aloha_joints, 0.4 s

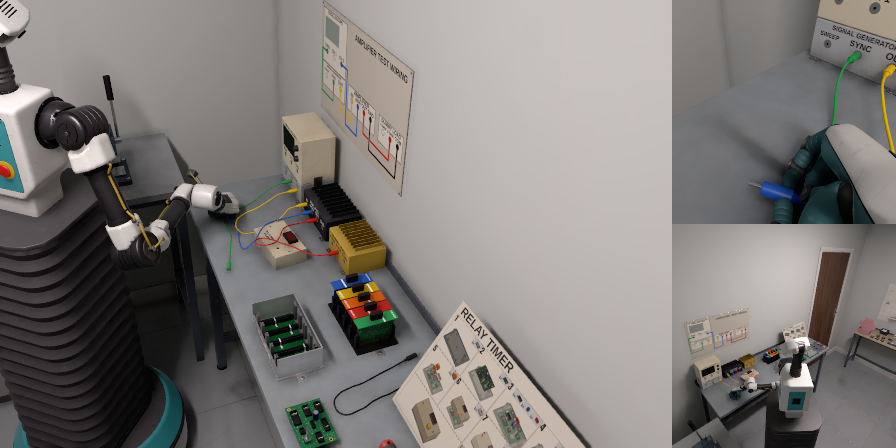R joints -13 21 106 20 -46 45, 424 -300 -2, 24 44 -87, 88 -48 0, 1, tips 18 36 104, 19 59 106, 7 44 69, -10 40 61, -21 40 55. Torso joints 451. Base. Camera -1124 -1164 1207, 78 23 -58, 31 -95 3
[-0.227, 0.374, 1.853, 0.343, -0.804, 0.786, 0.01, 0.018, 0.036, 0.104, 0.019, 0.059, 0.106, 0.007, 0.044, 0.069, -0.010, 0.040, 0.061, -0.021, 0.040, 0.055, 0.451, 0.000, 0.000, 0.000]

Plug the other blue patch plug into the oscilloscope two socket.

[-0.218, 0.426, 1.990, 0.306, -0.985, 0.999, 0.00, 0.018, 0.037, 0.104, 0.019, 0.057, 0.107, 0.007, 0.045, 0.065, -0.010, 0.041, 0.058, -0.021, 0.041, 0.053, 0.451, 0.000, 0.000, 0.000]
